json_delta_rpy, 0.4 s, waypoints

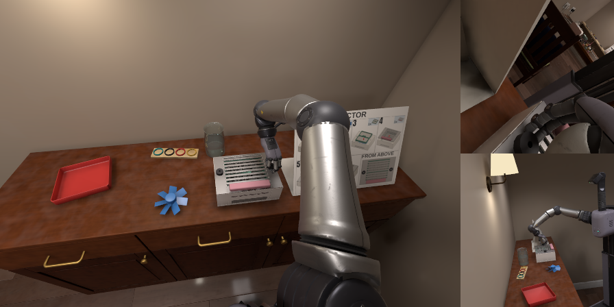R 412 -423 956, 0 0 -100, -95 31 0, 24, tips 13 21 104, 20 57 106, 6 57 105, -8 34 55. Base. Head -33 46. Camera 118 -47 1485, 58 -38 -72, -55 -83 0

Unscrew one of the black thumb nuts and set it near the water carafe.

{"arm": {"position": {"x": 0.0, "y": 0.2, "z": -0.1}, "rotation": {"roll": 0.1, "pitch": 0.1, "yaw": 1.9}, "grip": 0.08, "thumb": {"thumb_x": 0.0, "thumb_y": 7.9, "thumb_z": -1.7}, "index": {"index_x": -0.8, "index_y": -6.1, "index_z": -1.1}, "middle": {"middle_x": 0.0, "middle_y": -4.6, "middle_z": -1.0}, "ring": {"ring_x": 0.0, "ring_y": -0.1, "ring_z": -0.6}}}
